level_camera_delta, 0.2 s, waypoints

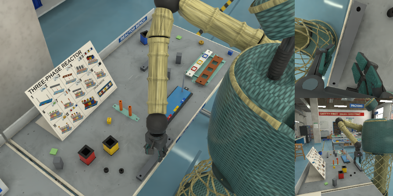R 41 1193 671, 1 100 0, -81 1 58, 56. Base. Camera 1253, 0 77 64, 100 0 0

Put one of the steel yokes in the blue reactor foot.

R500506500500500500500 B500500500
